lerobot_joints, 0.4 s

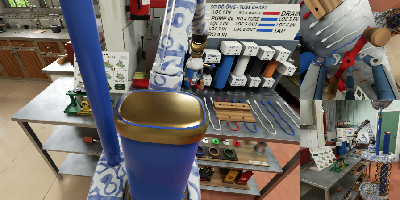R joints 18 15 -5 116 2 48 -144, 426 -155 220, 2 -1 -100, -50 87 -2, 25, tips 0 -25 146, 17 10 146, -15 9 146. Torso joints 581. Base. Camera -346 -3 649, 80 9 -59, 11 -99 0
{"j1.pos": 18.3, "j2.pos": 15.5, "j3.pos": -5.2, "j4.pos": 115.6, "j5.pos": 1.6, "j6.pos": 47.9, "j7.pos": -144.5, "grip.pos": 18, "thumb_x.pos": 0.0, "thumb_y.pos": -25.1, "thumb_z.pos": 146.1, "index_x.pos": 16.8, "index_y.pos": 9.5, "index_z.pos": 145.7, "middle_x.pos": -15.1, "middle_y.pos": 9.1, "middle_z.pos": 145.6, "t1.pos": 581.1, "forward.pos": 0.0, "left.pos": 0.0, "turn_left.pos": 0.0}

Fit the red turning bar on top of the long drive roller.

{"j1.pos": 7.8, "j2.pos": 10.8, "j3.pos": 2.7, "j4.pos": 122.0, "j5.pos": -0.4, "j6.pos": 46.5, "j7.pos": -138.7, "grip.pos": 8, "thumb_x.pos": 0.0, "thumb_y.pos": -9.1, "thumb_z.pos": 139.2, "index_x.pos": 1.6, "index_y.pos": -4.1, "index_z.pos": 135.7, "middle_x.pos": -3.2, "middle_y.pos": 1.0, "middle_z.pos": 139.4, "t1.pos": 581.2, "forward.pos": 0.0, "left.pos": 0.0, "turn_left.pos": 0.0}
